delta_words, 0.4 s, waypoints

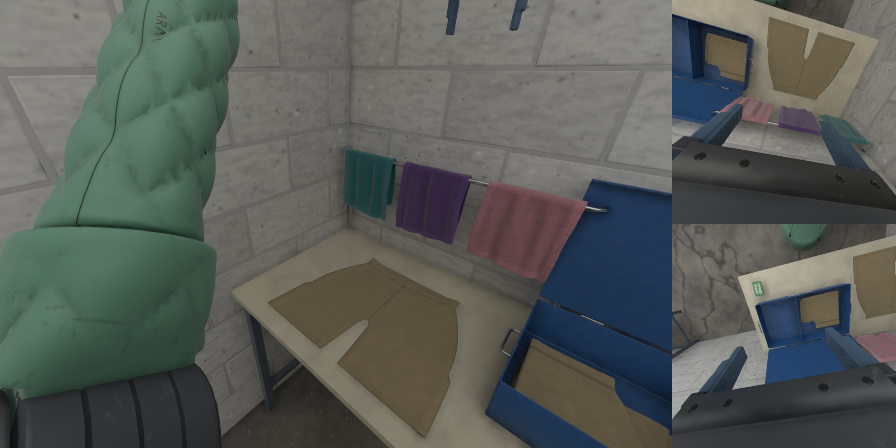R 666 -49 76, 0 100 0, -73 0 68, 110. L 284 -69 673, 0 100 0, -73 0 68, 110. Base. Head 43 29. Camera 763, 0 49 87, 100 1 0

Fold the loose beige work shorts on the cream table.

R left 1 L left 1 B500567501
